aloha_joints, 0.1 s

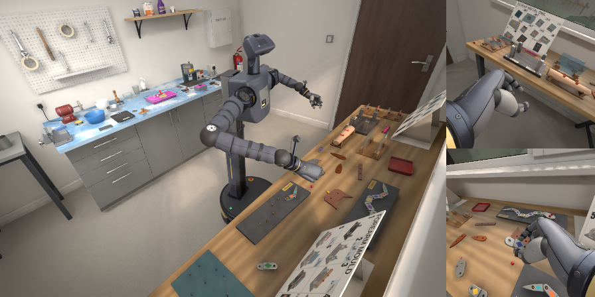R joints 52 87 -67 105 114 -25 21, 519 -348 142, 10 68 -73, 99 -15 0, 6, tips 15 33 124, 15 64 125, 6 45 63, -10 42 56, -22 41 51. L joints 99 124 -125 115 138 -20 -8, 358 459 101, 39 -69 -61, -86 -50 1, 15, tips 15 -26 124, 15 -68 126, 7 -43 74, -10 -40 66, -21 -39 60. Torso joints 730. Base. Camera 601 -1178 824, -47 68 -56, 85 52 -9
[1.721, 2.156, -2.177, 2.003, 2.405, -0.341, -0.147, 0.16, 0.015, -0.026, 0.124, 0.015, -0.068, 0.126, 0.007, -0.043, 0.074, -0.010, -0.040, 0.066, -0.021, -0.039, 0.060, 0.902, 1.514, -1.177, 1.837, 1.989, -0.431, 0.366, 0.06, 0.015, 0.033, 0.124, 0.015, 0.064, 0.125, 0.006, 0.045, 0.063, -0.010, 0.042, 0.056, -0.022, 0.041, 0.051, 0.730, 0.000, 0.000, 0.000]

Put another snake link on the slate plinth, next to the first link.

[1.722, 2.159, -2.177, 2.003, 2.405, -0.342, -0.148, 0.16, 0.015, -0.026, 0.124, 0.015, -0.068, 0.126, 0.007, -0.043, 0.073, -0.010, -0.040, 0.066, -0.022, -0.039, 0.059, 0.896, 1.538, -1.177, 1.859, 2.002, -0.434, 0.351, 0.00, 0.017, 0.045, 0.120, 0.018, 0.052, 0.121, 0.006, 0.045, 0.063, -0.010, 0.043, 0.056, -0.021, 0.041, 0.051, 0.730, 0.000, 0.000, 0.000]
